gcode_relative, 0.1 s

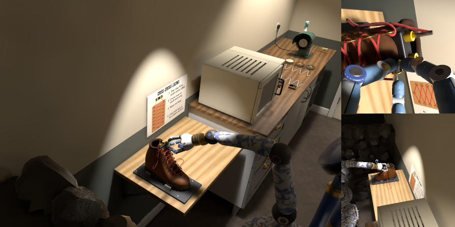R 691 1 1027, 86 13 -49, 42 -72 55, 20, tips 0 -11 147, 11 6 147, -26 15 146. Base. Camera 128 1117 2038, 38 -75 -54, -88 -48 5

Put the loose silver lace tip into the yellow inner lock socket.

G91 G1 X0.0 Y0.0 Z0.0 A0.0 B0.0 C0.0 S17.0
M100 (index) -1.5 -0.5 -0.2
